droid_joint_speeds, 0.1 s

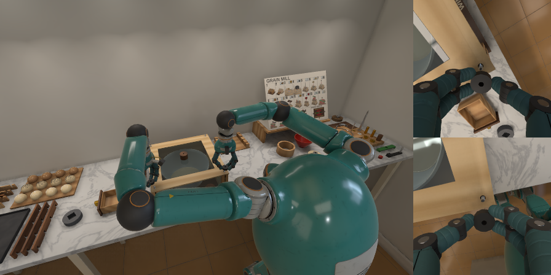R joints 118 7 -64 83 104 -97 -152, 281 186 1095, -1 1 -100, -28 -96 0, 17, tips 0 -17 145, 12 16 146, -12 19 147. L joints 95 114 -79 105 -71 95 152, 334 506 1091, -1 0 -100, -76 65 0, 19, tips 0 19 145, 12 -16 146, -12 -17 146. Torso joints 480. Base. Camera -294 490 1687, 77 -30 -56, -38 -92 -4

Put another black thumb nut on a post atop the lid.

[0.00, -0.01, 0.00, -0.01, 0.00, 0.00, -0.01, 0.98, 0.000, 0.000, 0.000, 0.000, 0.000, 0.000, 0.000, 0.000, 0.000, -0.08, 0.04, -0.05, 0.13, -0.01, -0.14, 0.05, 0.97, 0.000, 0.000, 0.000, 0.000, 0.000, 0.000, 0.000, 0.000, 0.000, 0.000, 0.000, 0.000, 0.00]
